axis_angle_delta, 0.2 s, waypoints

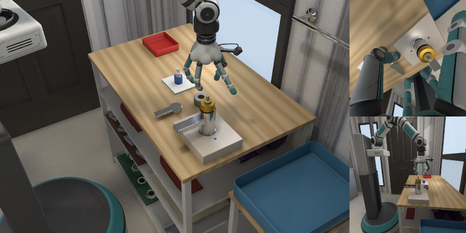R 554 -385 215, 0 0 -100, -97 23 0, 65, tips 0 -40 147, 113 -36 129, 24 33 146, -24 33 146, -112 -37 129. Base. Camera -138 -1143 937, 45 61 -65, 78 -62 -4

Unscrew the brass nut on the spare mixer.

position: -3.2 -4.7 0.6; rotation: -0.01 -0.01 -1.00 18.0; gripper: 6.4; thumb: 0.0 0.0 -0.1; index: 0.0 0.0 0.0; middle: 0.0 0.0 0.0; ring: 0.0 0.0 0.0; little: 0.0 0.0 0.0
base: 0.0 0.0 0.0
